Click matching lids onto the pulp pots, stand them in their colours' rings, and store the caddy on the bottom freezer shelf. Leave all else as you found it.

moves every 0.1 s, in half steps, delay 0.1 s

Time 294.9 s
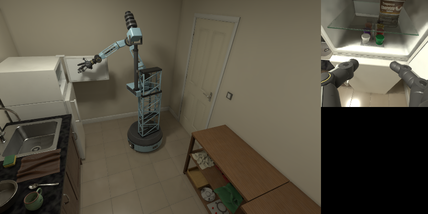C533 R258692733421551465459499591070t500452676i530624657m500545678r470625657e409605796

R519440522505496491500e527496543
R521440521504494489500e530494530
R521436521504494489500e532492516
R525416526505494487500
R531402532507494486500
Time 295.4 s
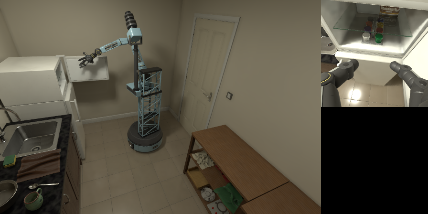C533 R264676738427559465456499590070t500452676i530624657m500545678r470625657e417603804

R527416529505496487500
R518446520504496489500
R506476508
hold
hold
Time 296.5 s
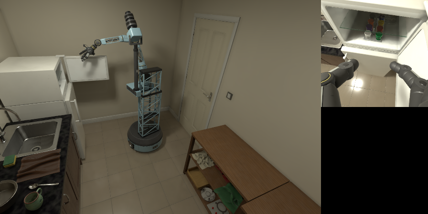C533 R270657745435567465453500588070t500452676i530624657m500545678r470625657e425601805

R490458615502488495500
R480476640501486497500e476536591
R474494647499482498500
R471502651499482498500
R470502651500482500500
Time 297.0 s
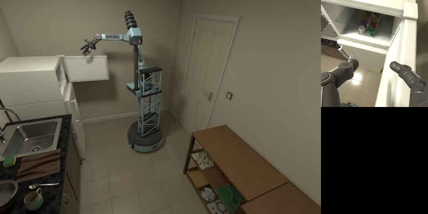C533 R268649771441571461445500584070t500452676i530624657m500545678r470625657e421608823

R473500650500482500500
R473502650500482500500e447572580
R471502651500484500500e438578569
R474512641500484500500
R481540609500486500500
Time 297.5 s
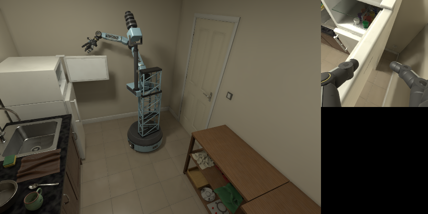C533 R260649814449571451431500572070t500452676i530624657m500545678r470625657e408626844

R486570573500492500500
R494594529500496500500
R504604498
R508606483e529510533
R511594477e526508527
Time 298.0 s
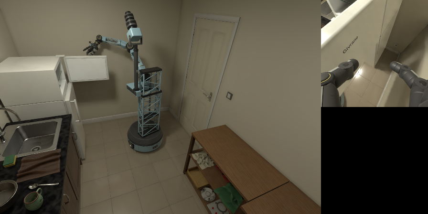C533 R257668830453570447425500566070t500452676i530624657m500545678r470625657e403638855

R518564463e528494513
R525532446500502500500e532478498
R530510437502504499500e534466488
R532502436502506499500
R538500422500506500500
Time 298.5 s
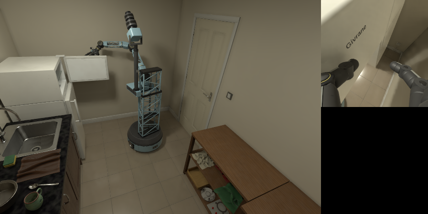C533 R261683821452570447426500567070t500452676i530624657m500545678r470625657e411635858

R545498399500508500500
R547496383500512500500
R539498377500512500500
R530500375500512500500t500496500e524444429
R519500376500512500500t500495500e512450423
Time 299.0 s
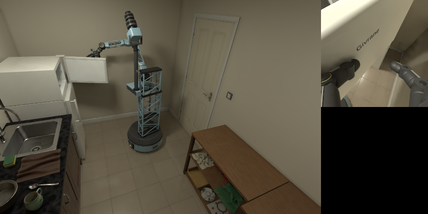C533 R272683794447570452433500574067t500455676i530624657m500545678r470625657e422619846

R509498374499512498500t500494501e500454416
R500498374500512500500t500494501e489460415
R488498382500512500500t500494501e479472422
R482498391500512500500t500494500e473480429
R474498397500510500500t500495500e462492443
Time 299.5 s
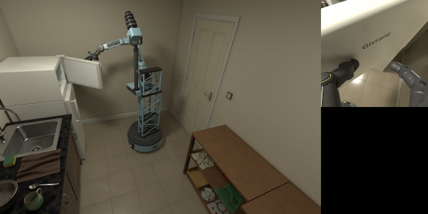C533 R274684763443571459442500581069t500453676i530624657m500545678r470625657e421609825

R467496396500510500500e452504454
R459498400500512500500e442512461
R451498406501512502500e436518464
R449498411501510502500e430524464
R439498414498510501500e420534467
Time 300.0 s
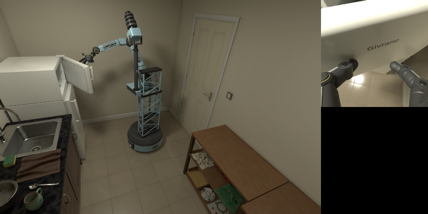C533 R264683737439571465450500586071t500451676i530624657m500545678r470625657e408610813

R429498414498512501500t500498500e409546466
R425500420501514502500e411546456
R426500429501512502500t500499500
R437500446499510503500
R452498465499508503500t500500501
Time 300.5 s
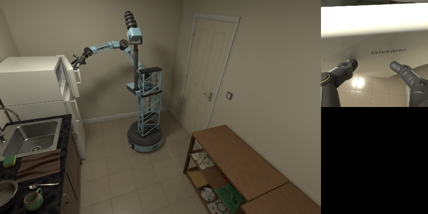C533 R247683716436571471458500591072t500450676i530624657m500545678r470625657e386621803

R463498478501506502500t500501500
R469498481501506502500
R471500481t500502500
R471500481498504501500
R477500489
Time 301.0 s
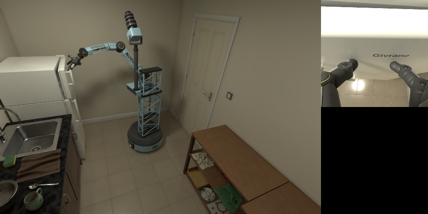C533 R237683709435571474462500593071t500451676i530624657m500545678r470625657e377626793

Rt500501500
R500498500501502502500
hold
hold
R504502503m500501500
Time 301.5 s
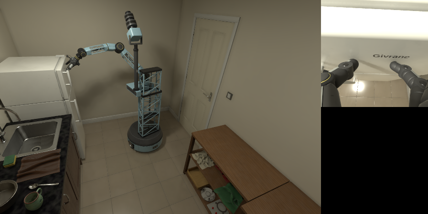C533 R234683707434571475464500593070t500452676i530625657m500545678r470625657e375627790

R525500510t500496500m500504500e517488518
R551498520t500493500m500508500
R579496531t500490500m500510500
R597496536t500492500m500508500
R604500537e592440532
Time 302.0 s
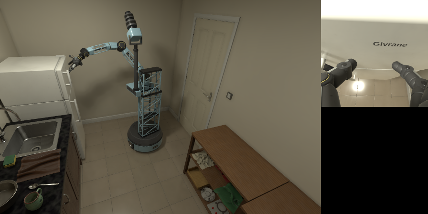C533 R243683711433570475464500593082t500446676i530625657m500552678r470625657e384621795

R598500538t500497500
R578500530
R556500520
R528502509
hold
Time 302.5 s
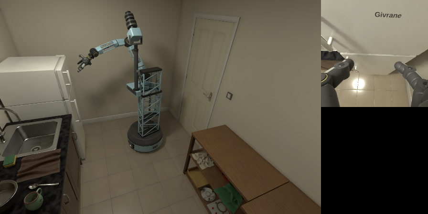C533 R266683719433570475464500593092t500441676i530625657m500556678r470625657e406608799

R500500500
hold
hold
hold
hold
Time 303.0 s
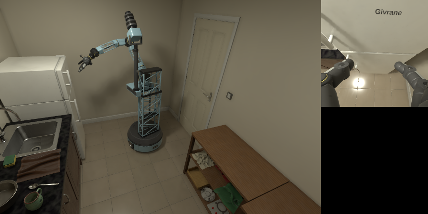C533 R267683720434571475464500593092t500441676i530625657m500556678r470625657e406607800

hold
hold
hold
hold
hold
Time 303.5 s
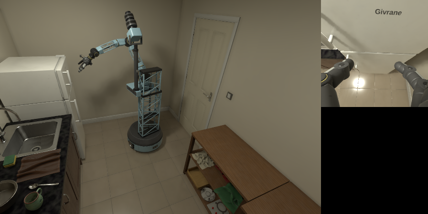C533 R267683720434571475464500593092t500441676i530625657m500556678r470625657e406607800

done
